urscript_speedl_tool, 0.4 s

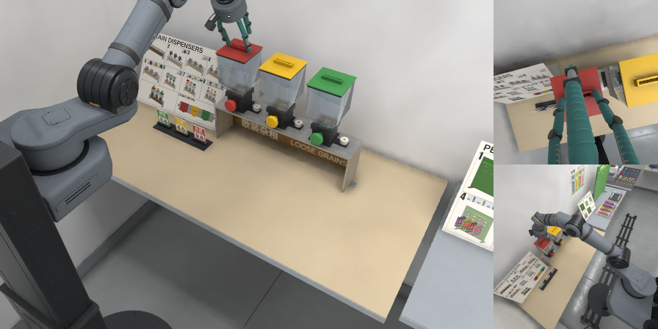R -20 753 1385, 22 91 34, 98 -20 -8, 77. Base. Camera 1164, 0 69 72, 100 1 0

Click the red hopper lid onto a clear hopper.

speedl(in_tool([-0.001, -0.003, 0.004, 0.00, 0.00, 0.00]), a=5)
rq_move(121)
set_base([0.000, 0.000, 0.000])
